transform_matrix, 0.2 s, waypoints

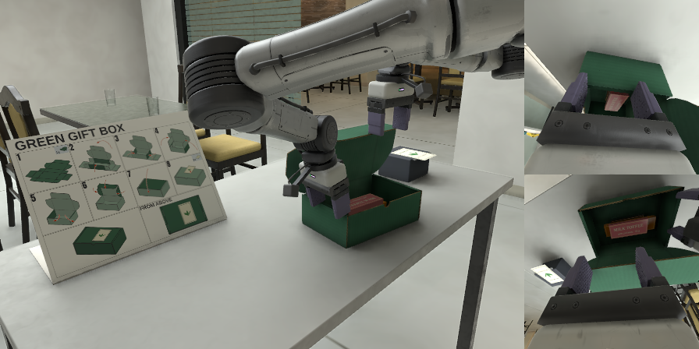R 464 28 239, 1 0 -100, -9 100 0, 70. L 450 200 90, 2 -25 -97, 100 9 0, 70. Base. Camera -226 707 458, 84 -43 -33, -46 -89 -3
right matrix: -0.996 -0.090 0.006 0.464 -0.090 0.996 0.001 0.028 -0.007 0.000 -1.000 0.239; gripper: 0.070
left matrix: -0.085 0.996 0.022 0.450 0.964 0.088 -0.252 0.200 -0.253 0.000 -0.968 0.090; gripper: 0.070
base: 0.000 0.000 0.000

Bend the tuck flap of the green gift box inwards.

right matrix: -0.996 -0.089 0.003 0.463 -0.089 0.996 -0.001 -0.018 -0.003 -0.002 -1.000 0.244
left matrix: -0.091 0.995 0.031 0.451 0.966 0.096 -0.242 0.201 -0.244 0.008 -0.970 0.090
